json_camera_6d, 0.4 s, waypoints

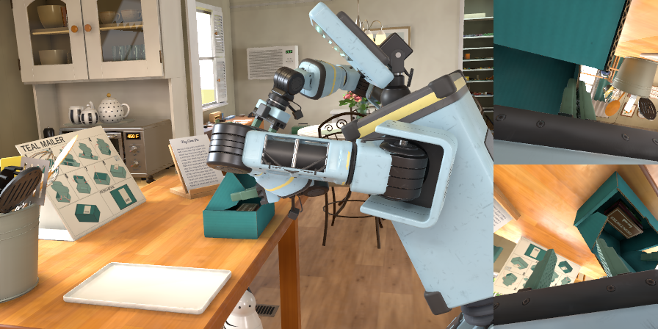R 29 -66 1589, -46 88 13, 55 40 -73, 62. L -27 83 1378, -94 22 27, -23 21 -95, 2. Base. Camera 1365, -5 -98 -19
{"right": {"position": [0.029, -0.066, 1.589], "rotation": [0.694, 0.268, 0.668, 0.550, 0.401, -0.733], "gripper": 0.062}, "left": {"position": [-0.027, 0.083, 1.378], "rotation": [0.264, 0.953, 0.151, -0.226, 0.214, -0.950], "gripper": 0.002}, "base": [0.000, 0.000, 0.000]}

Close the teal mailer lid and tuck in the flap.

{"right": {"position": [0.004, -0.092, 1.577], "rotation": [0.461, -0.053, 0.886, 0.859, 0.279, -0.430], "gripper": 0.062}, "left": {"position": [-0.027, 0.084, 1.378], "rotation": [0.273, 0.950, 0.150, -0.225, 0.215, -0.950], "gripper": 0.000}, "base": [0.000, 0.000, 0.000]}
